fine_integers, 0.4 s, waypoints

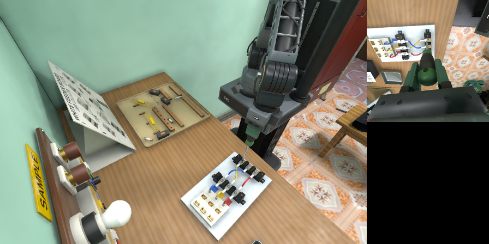R 370 236 1020, 0 -3 -100, -97 -24 1, 31. Base. Camera 796 447 1484, -41 -56 -72, -81 58 0
36963,23637,101952,24555,-19253,219,3087,0,0,0

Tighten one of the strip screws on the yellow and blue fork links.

36684,23591,101952,30745,-5444,254,2174,1,0,3
